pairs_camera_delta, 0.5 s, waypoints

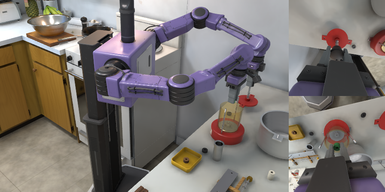R 390 12 1230, -1 86 51, 65 -39 66, 22. L 554 -71 1450, 0 86 51, -65 39 -65, 40. Base. Camera 1662, 0 -86 -51

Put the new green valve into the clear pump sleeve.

R: position x=+1 y=+56 z=+31 rotation rx=+0.0 ry=+0.2 rz=-0.3 grip=-22 | L: position x=+0 y=-1 z=-1 grip=-10 | base forward=+0 left=+0 turn_left=+0.0
